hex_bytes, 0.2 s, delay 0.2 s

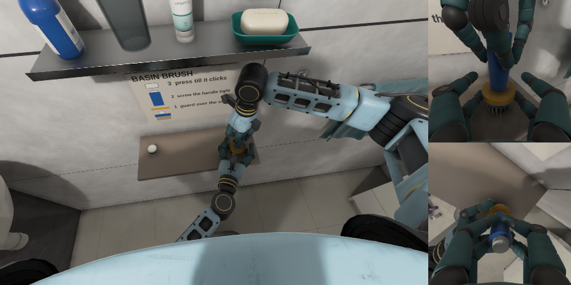R 84 505 323, 0 100 0, 75 1 66, 2, tips 19 -8 130, 19 11 130, -19 11 130, -19 -9 130. L 84 560 317, 28 12 95, 96 0 -28, 70, tips 19 43 131, 19 -43 132, -19 -32 134, -19 29 132. Base. Camera 1505, 0 86 51, 100 0 0

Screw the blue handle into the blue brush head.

8017FF7F4800800800FFF8008008008008158038008008008008008008008008008008008005FC800800800800800800800800800800800800800800800
